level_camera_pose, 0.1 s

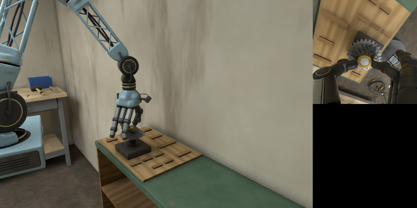R -120 370 920, 0 100 0, -46 0 -89, 33, tips 0 -30 158, 30 95 176, 0 26 160, -30 100 175. Camera 505, 0 28 96, 100 2 0
R470593480500600500454500411033t500500500i500500500m500500500r500500500

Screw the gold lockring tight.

R470592480501600500492500400036t500498500m500501500r500503498
